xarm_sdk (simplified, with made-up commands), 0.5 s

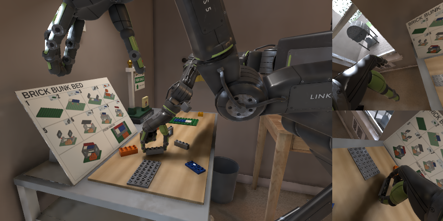R 495 -165 35, 0 2 -100, 99 15 0, 37, tips 15 11 125, 14 83 125, 6 44 68, -10 40 61, -21 40 55. L 583 135 337, 0 0 -100, -100 0 0, 96, tips 15 12 123, 21 -106 124, 4 -106 125, -13 -107 122, -28 -104 102. Base. Camera 510 443 348, -9 -96 -27, -100 9 0
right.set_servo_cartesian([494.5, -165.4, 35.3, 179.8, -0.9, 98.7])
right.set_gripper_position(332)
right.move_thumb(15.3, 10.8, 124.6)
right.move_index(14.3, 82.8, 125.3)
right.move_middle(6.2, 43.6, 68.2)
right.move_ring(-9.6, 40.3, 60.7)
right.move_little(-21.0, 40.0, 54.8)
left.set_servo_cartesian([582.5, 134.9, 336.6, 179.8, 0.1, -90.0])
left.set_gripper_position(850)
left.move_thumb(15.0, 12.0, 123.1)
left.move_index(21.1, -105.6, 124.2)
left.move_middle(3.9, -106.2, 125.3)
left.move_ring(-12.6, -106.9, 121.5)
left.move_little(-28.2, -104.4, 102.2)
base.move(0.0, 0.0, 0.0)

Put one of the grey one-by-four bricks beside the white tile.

right.set_servo_cartesian([446.2, -234.4, 87.7, 180.1, -0.8, 72.2])
right.set_gripper_position(198)
right.move_thumb(17.1, 41.4, 118.5)
right.move_index(17.9, 51.3, 118.5)
right.move_middle(6.2, 43.6, 64.3)
right.move_ring(-9.6, 41.2, 57.1)
right.move_little(-21.2, 40.8, 52.2)
left.set_servo_cartesian([581.6, 134.7, 337.3, 179.9, 0.2, -90.0])
base.move(0.1, -0.1, 0.0)
